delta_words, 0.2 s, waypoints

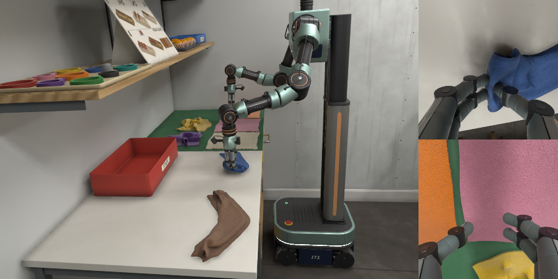R 113 523 2155, 0 100 0, -15 0 -99, 40, tips 0 -29 146, 12 28 147, -12 28 147. L 59 586 1355, 5 99 11, 31 -12 94, 4, tips 0 16 146, 12 -6 147, -12 -5 148. Base. Camera 630, -2 32 95, 100 7 0

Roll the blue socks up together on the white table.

R right 0 close 1t500500500i500500500m500499500 L up 9 away 2 tipnear 6 ccw 1 tipleft 2 close 4t500489496i500508496m500509496 B500500500
